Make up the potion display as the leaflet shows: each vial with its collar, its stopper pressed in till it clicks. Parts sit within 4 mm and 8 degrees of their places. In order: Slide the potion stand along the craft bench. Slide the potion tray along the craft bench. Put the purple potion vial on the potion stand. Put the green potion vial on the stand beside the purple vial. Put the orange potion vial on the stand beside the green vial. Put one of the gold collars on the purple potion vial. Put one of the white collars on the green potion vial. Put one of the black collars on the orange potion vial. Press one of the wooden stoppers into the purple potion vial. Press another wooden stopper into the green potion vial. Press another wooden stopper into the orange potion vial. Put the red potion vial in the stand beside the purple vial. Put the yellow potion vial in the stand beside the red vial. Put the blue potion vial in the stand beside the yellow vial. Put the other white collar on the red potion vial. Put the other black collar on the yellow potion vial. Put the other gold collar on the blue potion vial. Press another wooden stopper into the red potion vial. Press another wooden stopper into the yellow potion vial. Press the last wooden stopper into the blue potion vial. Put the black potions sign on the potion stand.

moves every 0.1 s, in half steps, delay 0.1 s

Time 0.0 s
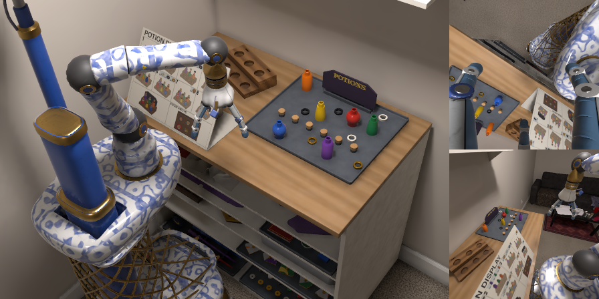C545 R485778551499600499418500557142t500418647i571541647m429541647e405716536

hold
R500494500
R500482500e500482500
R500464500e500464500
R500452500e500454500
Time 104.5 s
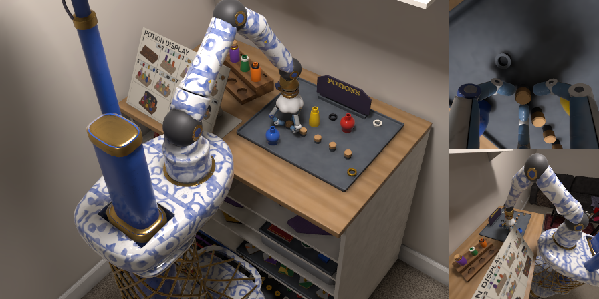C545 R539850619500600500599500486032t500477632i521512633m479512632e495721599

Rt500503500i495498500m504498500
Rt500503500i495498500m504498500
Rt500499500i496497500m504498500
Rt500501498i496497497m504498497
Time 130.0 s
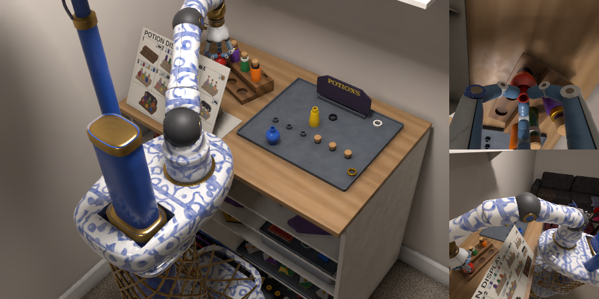C545 R480831700500600499585501553014t500484632i512507632m488506632e462742625

R501498498
hold
R502504501
R502508501
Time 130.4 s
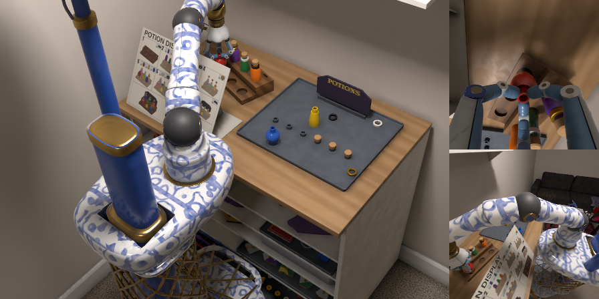C545 R480831700500600500585500553014t500484632i512507632m488506632e462741625

R502510501
R500510500
R500510500
R500510500
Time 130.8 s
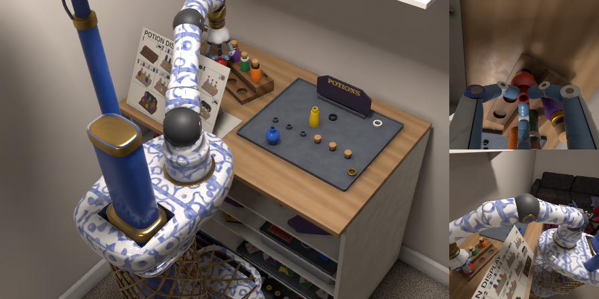C545 R480833700500600500585500553014t500484632i512507632m488506632e462742625

R500510500
R500510500
R500510500
R500510500
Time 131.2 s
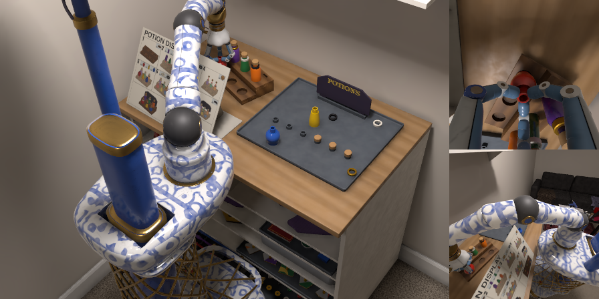C545 R480836700500600500585500553014t500484632i512507632m488506632e463744626

R500510500
R500510500
R500510500
R500510500
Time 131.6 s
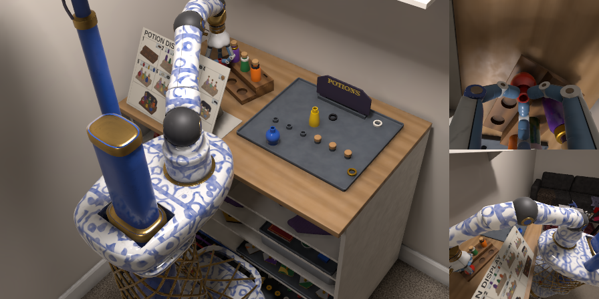C545 R480838700500600500585500553014t500484632i512507632m488506632e463745626

Ri491493493m507494495
R500498500
hold
hold
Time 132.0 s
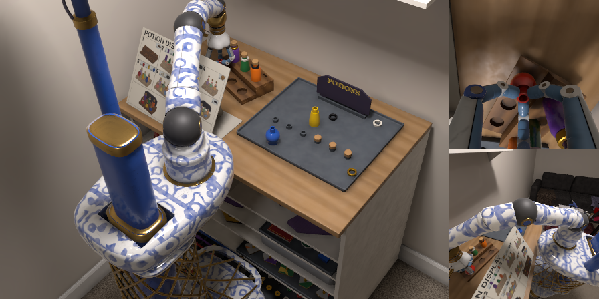C545 R480839700500600500585500553014t500484632i512507632m488506632e463746626

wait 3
Rt500506496i493495495m506496496
R501498498t500502498i497498498m503498498
R501496498t500499500i501500500m499500500
R500494500t500499500i501501500m499501500
Rt500498500i502501500m498501500
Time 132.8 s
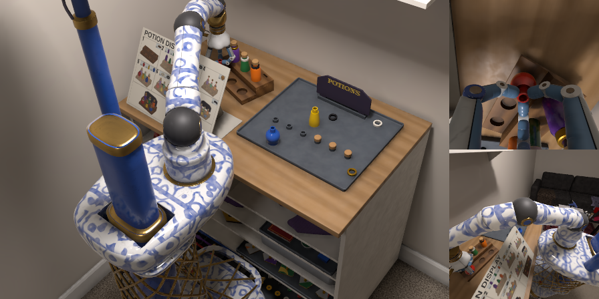C545 R480839700500600500585500553016t500482632i513507632m487506632e463745626

R500494500t500498500
R501484498t500495500i505503500m495503500
R502474494t500493500i508504500m492505500
R514464470m493505500
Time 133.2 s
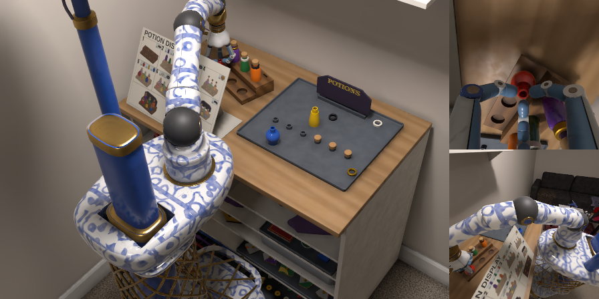C545 R480836700500600500585500553023t500479632i516509632m483508632e463744626

R526460443i505503500
R538468419
R543482408i501501501
R545492402
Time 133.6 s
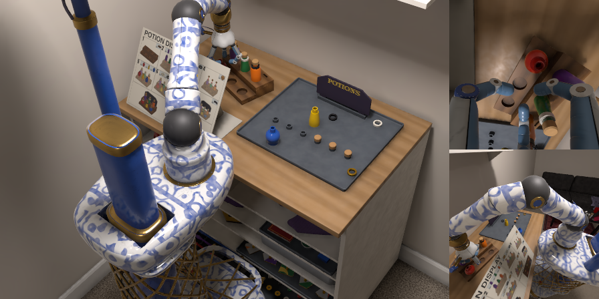C545 R486829687500600501585500553036t500474632i523513632m478512632e464731619

R548496399498500499500
R549498400
R551500401
R556502405
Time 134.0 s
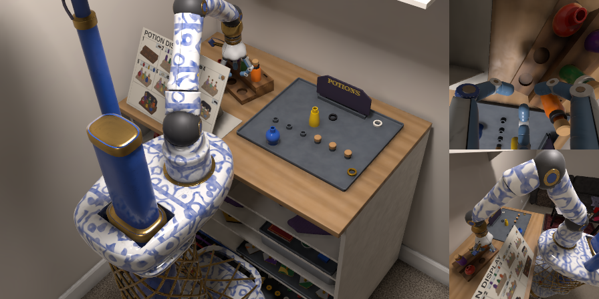C545 R496828666500600501585499553036t500474632i523513633m478512632e467717607

R562500409
R572500416
R581500425
R588500435
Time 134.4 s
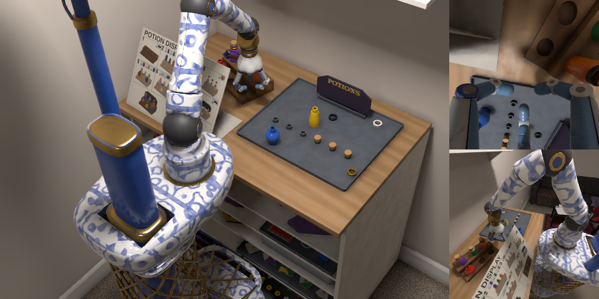C545 R510829647500600501585499553036t500474632i523513633m478512632e474710598

R593500441
R598500449498498499500
R601500454
R603500458
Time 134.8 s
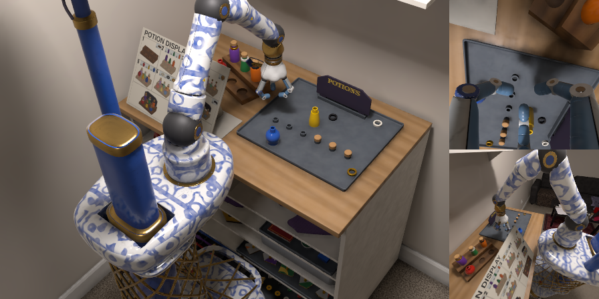C545 R530829635500600500584500554036t500474632i523513633m478512632e484710594

R603500458
R602502460
R597504461
R582506468
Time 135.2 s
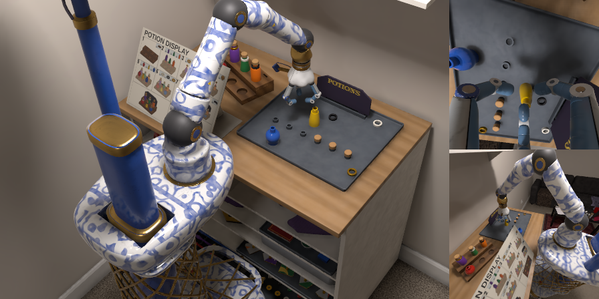C545 R552829626499600500584500554036t500474632i523513633m478512632e496715592

R560508474
R532506486
R511502495
R500500500
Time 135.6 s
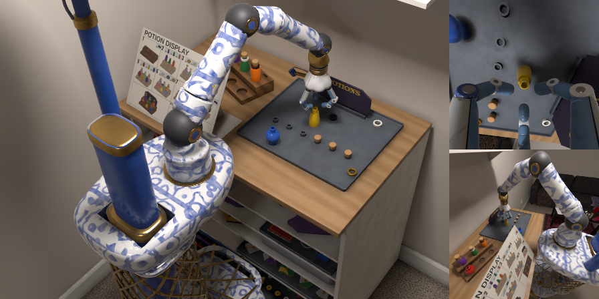C545 R562831622500600500584500554036t500474632i523513633m478512632e504719590

hold
hold
hold
R498514503
R495530507
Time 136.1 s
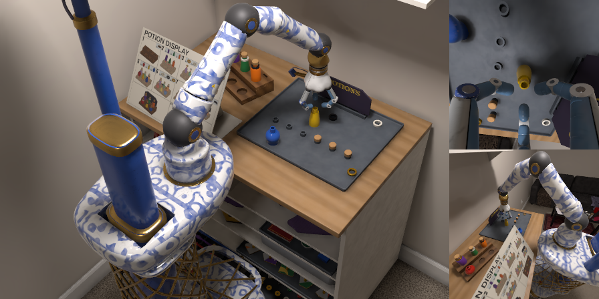C545 R562831622500600500584500554036t500474632i523513633m478512632e504719590

R495536507
R499530502
R500518500
hold
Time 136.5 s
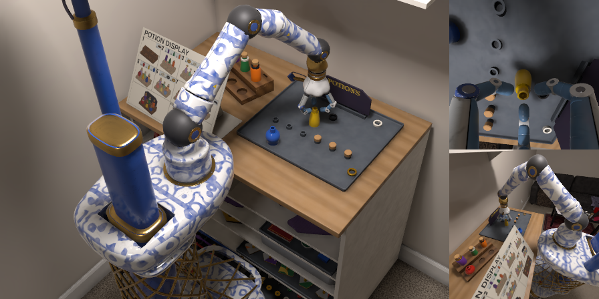C545 R562837623500600500584500554036t500474632i523513633m478512632e505723592

hold
hold
Rt500503501i497499500m502499501
Rt500505501i495497500m504498501
Rt500505500m504498500
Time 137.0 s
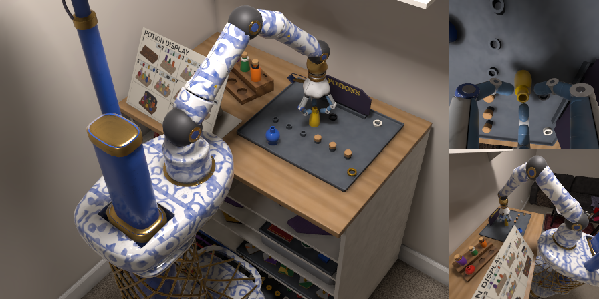C545 R562838623500600500584500554035t500475632i522513633m478512632e506723593

Rt500504500i495497500m505498500
Rt500503500i495497500m505497500
Rt500503500i495497500m505497500
Rt500504500i495497500m505497500
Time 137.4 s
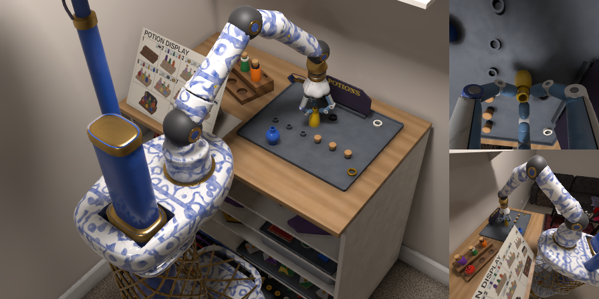C545 R562838623500600500584500554023t500480633i516509633m483510633e506723593

Rt500504500i495497500m505497500
Rt500499500i495497500m505497500
Rt500501498i497498497m503498497
Rt500505496i494496494m507496494
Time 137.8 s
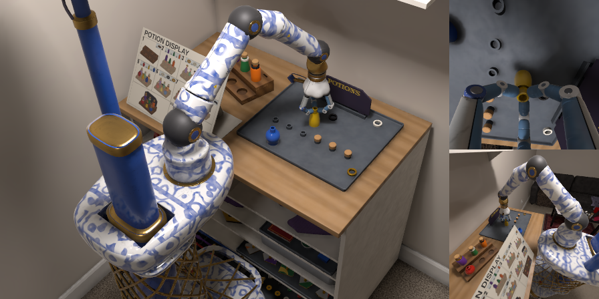C545 R562838623500600500584500554015t500482633i512507634m487507634e506723593

Rt500509494i490495491m510495491
hold
Rm510494493
Rt500507496
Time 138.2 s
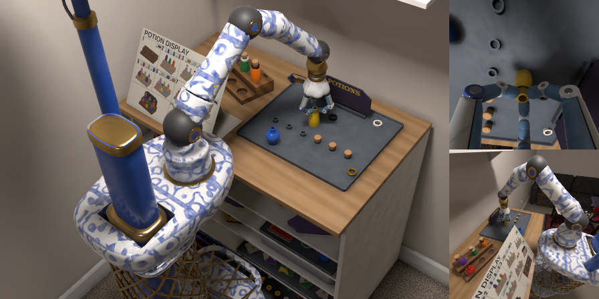C545 R562838623500600500584500554014t500483632i512506632m488507632e506723593

R500498500
R498490499
R493464503
R481440509
R455436522
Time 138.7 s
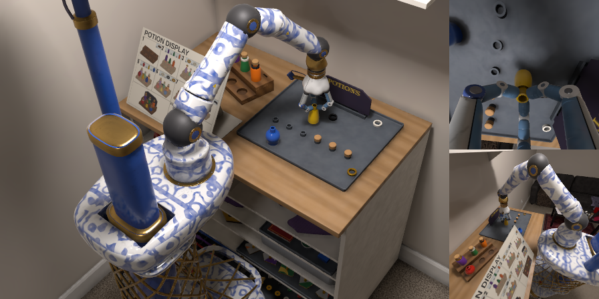C545 R561833623500600501584500554014t500483632i511506632m488507632e504721592

R426448535
R410466544
R405480547e438476515
R405490550499502502500e443484518
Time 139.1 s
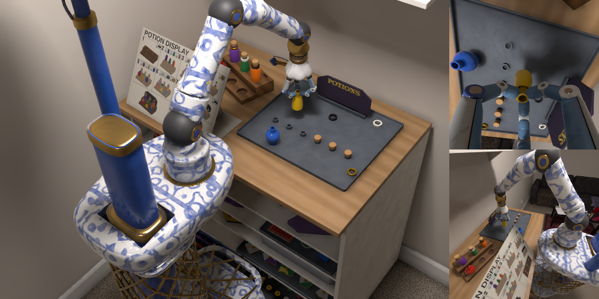C545 R545823631501600501584499554014t500483632i511506632m488507632e493713591

R403496553
R406498556
R411498559
R415498567
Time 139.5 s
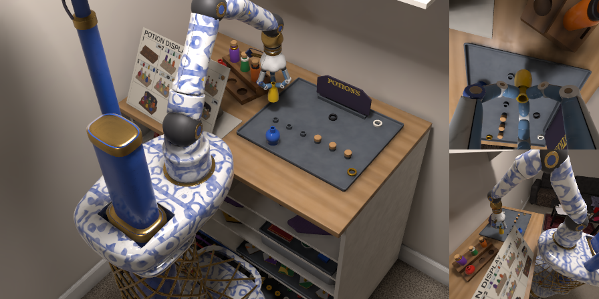C545 R525822643501600500585500553014t500483632i511506632m488507632e481710594

R419500572
R424500579
R431500583
R434502586i491495494m510493492
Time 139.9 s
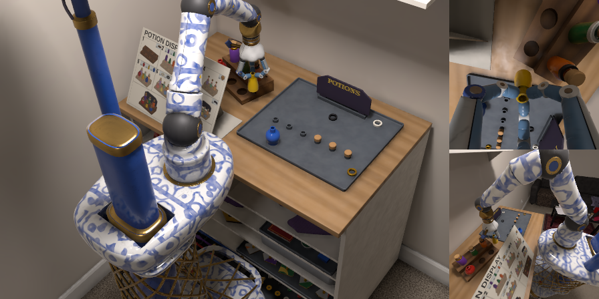C545 R508822659501600499585500553014t500483632i511506632m488507632e474712600

R436504587
R436508587
R440516580
R455528559
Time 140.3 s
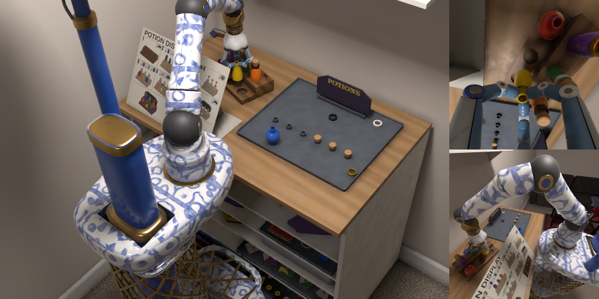C545 R495824678500600499585500553013t500483632i511506632m488507632e468720610

R476534534
R491522513
R498506503
hold
